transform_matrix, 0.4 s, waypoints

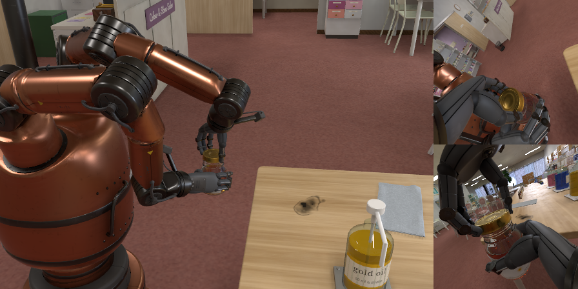R 448 16 72, 12 93 -34, 99 -13 0, 64, tips 12 1 105, 17 80 107, 3 73 106, -11 76 103. L 451 7 136, -1 0 -100, 64 -77 0, 50, tips 13 -10 105, 18 -73 105, 3 -74 105, -10 -68 102. Camera 635 -971 664, -16 88 -45, 99 16 -3
right matrix: 0.049 0.991 0.125 0.448 0.335 -0.134 0.933 0.016 0.941 -0.004 -0.338 0.072; gripper: 0.064; thumb: 0.012 0.001 0.105; index: 0.017 0.080 0.107; middle: 0.003 0.073 0.106; ring: -0.011 0.076 0.103
left matrix: 0.765 0.644 -0.007 0.451 0.644 -0.765 -0.003 0.007 -0.008 -0.002 -1.000 0.136; gripper: 0.050; thumb: 0.013 -0.010 0.105; index: 0.018 -0.073 0.105; middle: 0.003 -0.074 0.105; ring: -0.010 -0.068 0.102

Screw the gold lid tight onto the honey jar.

right matrix: 0.049 0.991 0.125 0.449 0.336 -0.134 0.932 0.015 0.941 -0.004 -0.340 0.072; gripper: 0.050; thumb: 0.014 0.037 0.103; index: 0.016 0.064 0.108; middle: 0.003 0.059 0.103; ring: -0.010 0.067 0.102
left matrix: 0.765 0.644 -0.012 0.451 0.644 -0.765 0.002 0.007 -0.007 -0.009 -1.000 0.126; gripper: 0.036; thumb: 0.016 -0.053 0.089; index: 0.017 -0.046 0.101; middle: 0.004 -0.057 0.102; ring: -0.009 -0.062 0.101
